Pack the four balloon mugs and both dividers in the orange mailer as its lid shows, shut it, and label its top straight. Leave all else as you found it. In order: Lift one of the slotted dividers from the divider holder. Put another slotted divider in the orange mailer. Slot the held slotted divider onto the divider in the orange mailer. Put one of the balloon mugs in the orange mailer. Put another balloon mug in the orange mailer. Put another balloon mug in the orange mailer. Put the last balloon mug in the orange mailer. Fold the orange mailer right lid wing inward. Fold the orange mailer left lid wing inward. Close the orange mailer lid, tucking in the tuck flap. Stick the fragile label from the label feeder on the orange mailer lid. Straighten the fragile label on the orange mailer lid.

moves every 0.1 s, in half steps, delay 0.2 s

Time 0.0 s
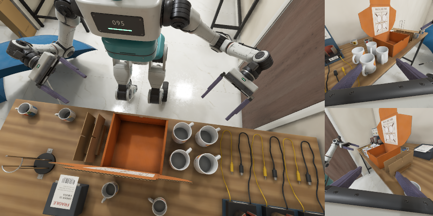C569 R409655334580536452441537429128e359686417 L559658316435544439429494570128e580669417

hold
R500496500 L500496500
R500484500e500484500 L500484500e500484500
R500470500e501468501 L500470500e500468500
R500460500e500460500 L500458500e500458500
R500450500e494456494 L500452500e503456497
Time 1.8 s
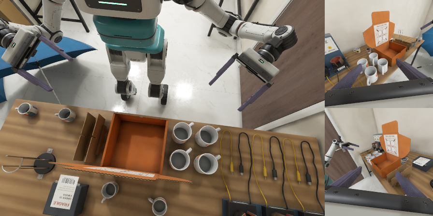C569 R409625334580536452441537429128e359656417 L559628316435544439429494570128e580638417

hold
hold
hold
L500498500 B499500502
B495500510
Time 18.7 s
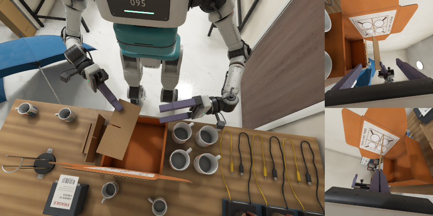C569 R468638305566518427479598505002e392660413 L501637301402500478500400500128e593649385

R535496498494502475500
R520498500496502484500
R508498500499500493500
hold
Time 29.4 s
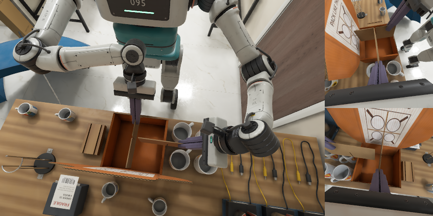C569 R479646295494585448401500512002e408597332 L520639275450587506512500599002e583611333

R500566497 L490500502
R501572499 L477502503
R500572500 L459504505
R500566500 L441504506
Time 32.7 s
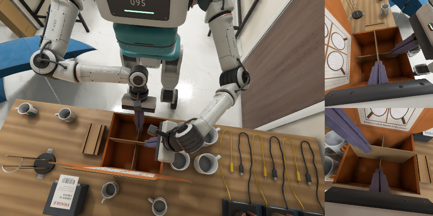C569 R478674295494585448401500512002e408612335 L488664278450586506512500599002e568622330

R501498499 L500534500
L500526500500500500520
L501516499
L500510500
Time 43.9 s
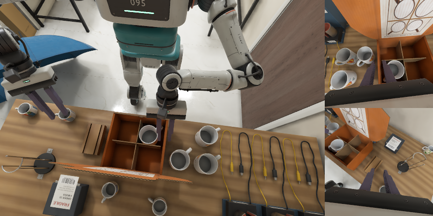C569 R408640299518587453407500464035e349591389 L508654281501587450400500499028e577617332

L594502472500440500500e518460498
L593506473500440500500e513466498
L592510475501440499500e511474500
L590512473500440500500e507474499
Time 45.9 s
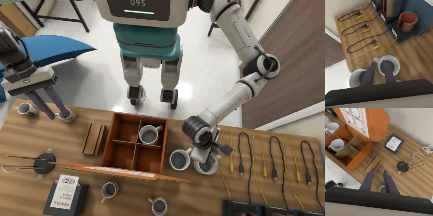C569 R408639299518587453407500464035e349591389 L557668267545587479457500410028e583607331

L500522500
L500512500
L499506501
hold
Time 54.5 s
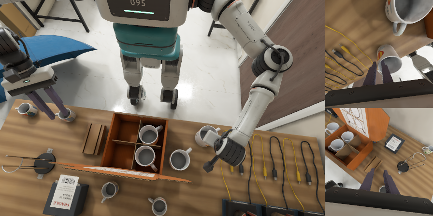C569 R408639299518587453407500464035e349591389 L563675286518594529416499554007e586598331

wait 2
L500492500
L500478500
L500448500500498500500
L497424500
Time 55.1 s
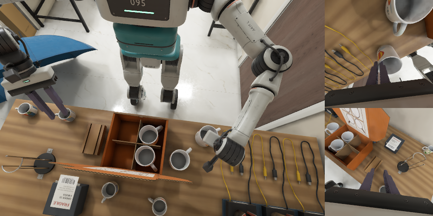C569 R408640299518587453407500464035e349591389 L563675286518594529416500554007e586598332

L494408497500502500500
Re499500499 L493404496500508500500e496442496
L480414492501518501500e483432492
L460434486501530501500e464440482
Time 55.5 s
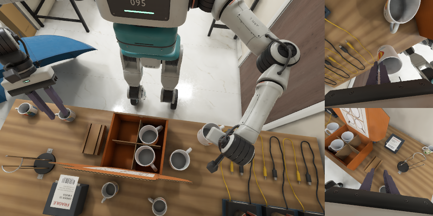C569 R408639299518587453407500464035e349591389 L563660286519594528416500554007e587592332

L443458478501544499500e450450479
L432478473500554500500
L423490473501558501500
L419496474501560501500
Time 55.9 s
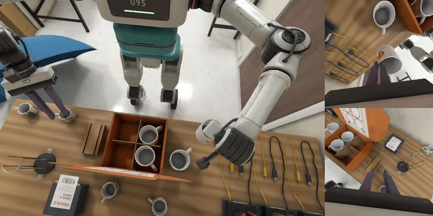C569 R408639299518587453407500464035e349591389 L555646283525594524430500572007e580579329

L418498476499560501500
L416498477499560501500
L416498480501562501500
L415498481501562501500
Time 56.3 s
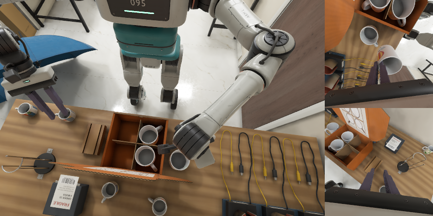C569 R408640299518587453407500464035e349591389 L537644277533594510469500595007e567577324

L415498484500560500500
L415498487500560500500
L415498490500562500500
L416498491501562501500
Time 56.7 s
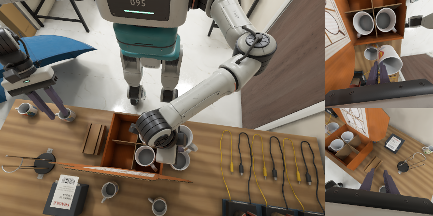C569 R408639299518587453407500464035e349591389 L518644272534594494517500599007e556576321

L418498492501560501500
L418498495500560500500
L419498500500560500500
L421498504500560500500
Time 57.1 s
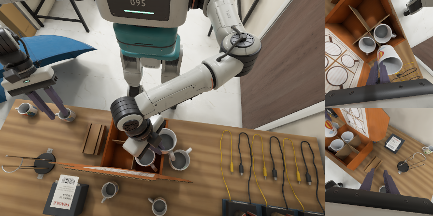C569 R408639299518587453407500464035e349591389 L500644270527594480560500580007e547576320

L424498507500562500500
L425498508501562499500
L428498508501560499500
L429498509500560500500
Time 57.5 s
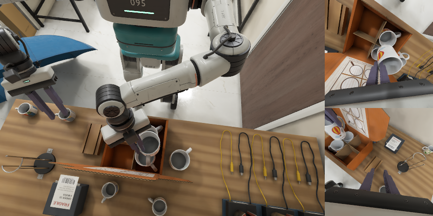C569 R408639299518587453407500464035e349591389 L480644271513594468592500538007e540576320

L432496509500562500500
L435496506500560500500
L442498499500554500500
L452500495500546500500
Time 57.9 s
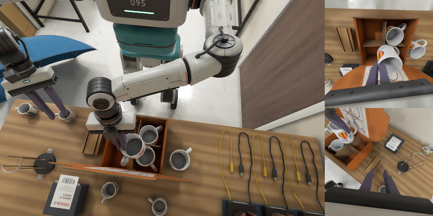C569 R408639299518587453407500464035e349591389 L466644272499594466600500497007e537577320

L467498496499532499500
L480496497499520499500
hold
L499498499
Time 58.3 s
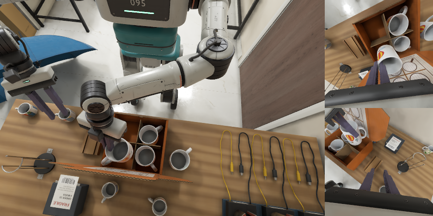C569 R408640299518587453407500464035e349591389 L455644272487594469592500462007e533579321

hold
hold
L501500501
L501502501
L503512500
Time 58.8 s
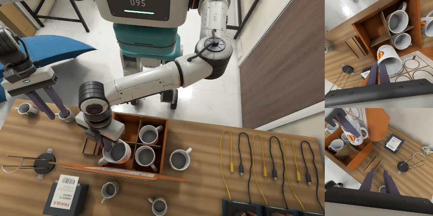C569 R408640299518587453407500464035e349591389 L454644271486594469592500460007e533580321

L503526500
L500544500
L500558500
L500568500
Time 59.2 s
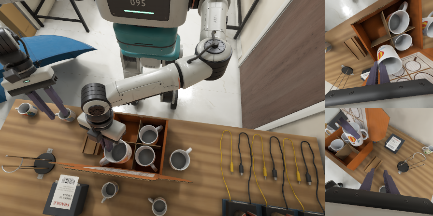C569 R408639299518587453407500464035e349591389 L454649271486594469592500460007e533583320

L501572501
L503566503
L503554503
L504538501
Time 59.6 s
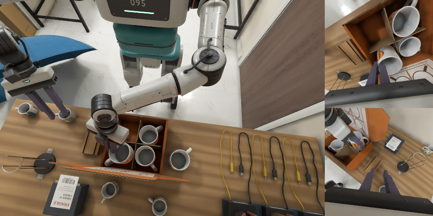C569 R408640299518587453407500464035e349591389 L454663271486594469592500460007e533589320

L503528503500500500510
L501518501
L501508501
hold
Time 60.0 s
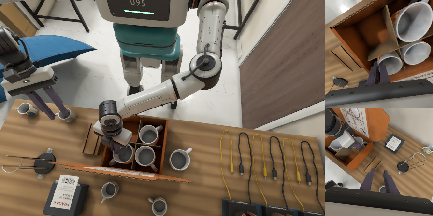C569 R408639299518587453407500464035e349591389 L455673272486594469592501460007e533594320

hold
hold
L500500500
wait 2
L500492500
L500478500
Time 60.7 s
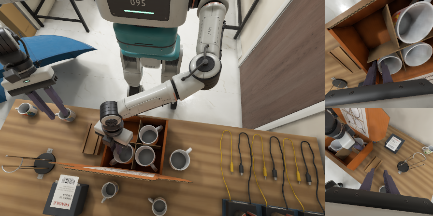C569 R408639299518587453407500464035e349591389 L455674272486594469592500460017e533595320

L500458500
L501442499500498500509
L508436500503494500500
L516438501506486497511
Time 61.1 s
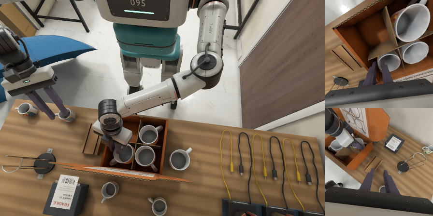C569 R408640299518587453407500464035e349591389 L455669272486594469592501460017e533592320

L530450501511474497500
L542468502514462497500
L555484501520452497500
L561494504521446498500
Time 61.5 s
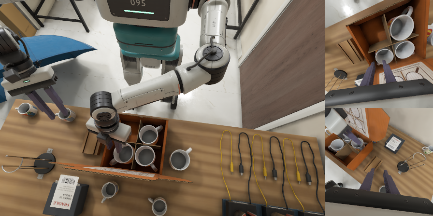C569 R408639299518587453407500464035e349591389 L459656272491596472596501471028e534585320

L561496506523442500500
L561498509523442503500
L561500509523444505500
L558502509521444507500
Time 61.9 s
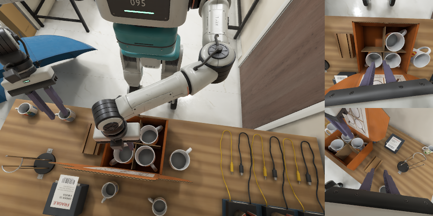C569 R408639299518587453407500464035e349591389 L472653273500599486599501511028e537584320

L557502511520444508500
L555504509520444511500
L555504506517442514500
L554504505516442515500
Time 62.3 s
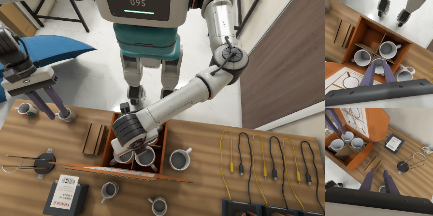C569 R408639299518587453407500464035e349591389 L485653275497600502585501553028e546585319

L551506502516444518500e579512516
L551508497512444520500e582514519
L551508491509444520500e584514526
L549510490509444523500
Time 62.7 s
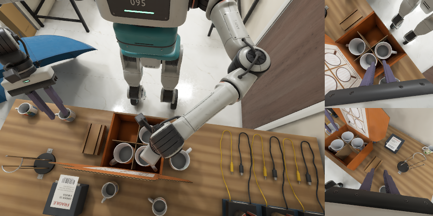C569 R408639299518587453407500464035e349590389 L498655276480597510549501587028e568589323

L551508488506444523500
L552510487503444523500
L547512490500450520500
L539510491500458517500
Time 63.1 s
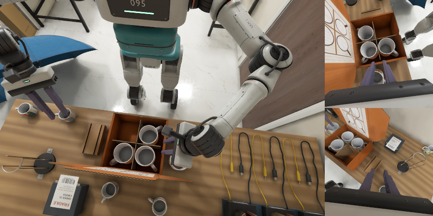C569 R408639299518587453407500464035e349591389 L510657274461592502507501600028e586593331

L527506493500470511500
L517504497499482507500
L507502499500492503500
hold
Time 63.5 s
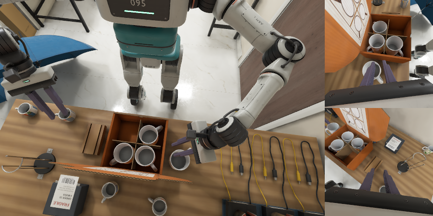C569 R408639299518587453407500464035e349591389 L517659272452587489478500598028e596596339

hold
hold
L500506500
L500514500
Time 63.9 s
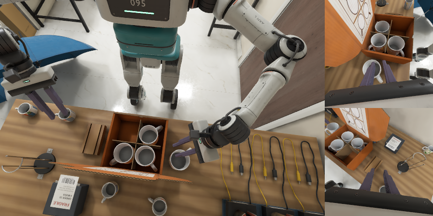C569 R408640299518587453407500464035e349591389 L518659272452587488476500597028e596596339

L500526500
L501536499500498500500
L501544499
L501548501
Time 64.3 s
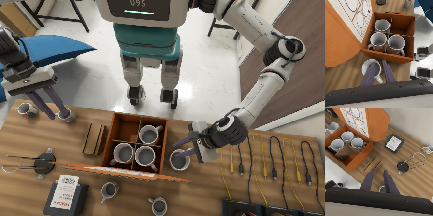C569 R408639299518587453407500464035e349591389 L518663272452587488476500597028e596598339

L500542500
L500532500499500501472
L501522499
L503514500
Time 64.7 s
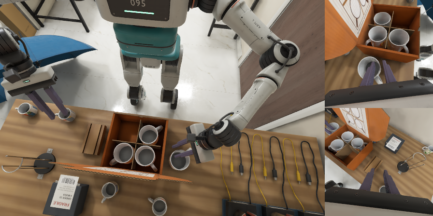C569 R408639299518587453407500464035e349591389 L518672271452587488475500597028e595602339

hold
hold
hold
hold
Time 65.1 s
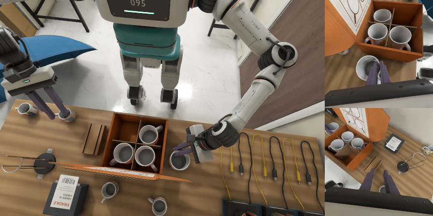C569 R408639299518587453407500464035e349591389 L518675271451586487475500597009e595602339

L500492500
L500478500
L499450499
L499426499499500499500
L496408501499498499500e506458500
L490402502500494500500e504452499
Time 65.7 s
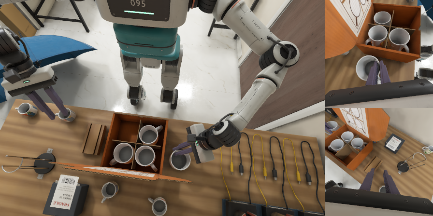C569 R408640299518587453407500464035e349591389 L518668272451587488475500597009e596599339

L476414507499486501500
L458436515500474500500
L435456518499460501500
L420476522499450501500
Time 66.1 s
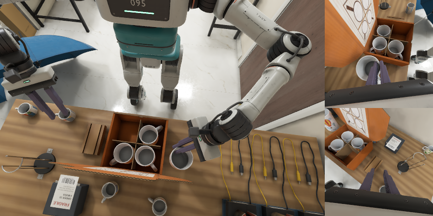C569 R408640299518587454407500464035e349591389 L516651272453587485469500595009e597591339

L411490525500444500500
L410494527500440500500
L411498525500440503500
L414498522500440503500
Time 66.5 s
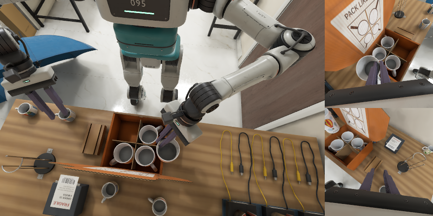C569 R408639299518587453407500464035e349591388 L499644277462587469438501578009e590585334

L417498522499440501500
L418498524499438501500
L421498524499438501500
L424498521499442501500
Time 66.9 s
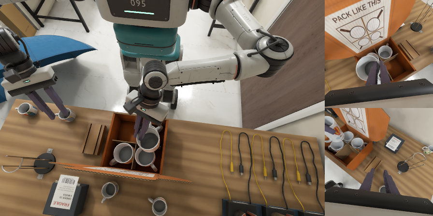C569 R408639299518587453407500464035e349591388 L480644282479587455409501543009e568581323

L432498521499448501500
L445500519499456501500
L462498513499470501500
L479498507500482500500
